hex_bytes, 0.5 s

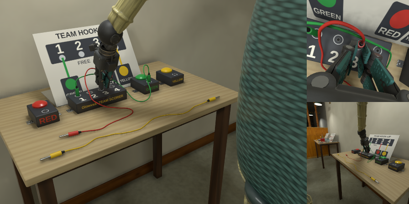R -208 428 1077, -25 92 31, 80 1 59, 12. Camera 513, -1 43 90, 100 1 0

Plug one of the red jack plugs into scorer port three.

7B57FF8AA800800800FFF
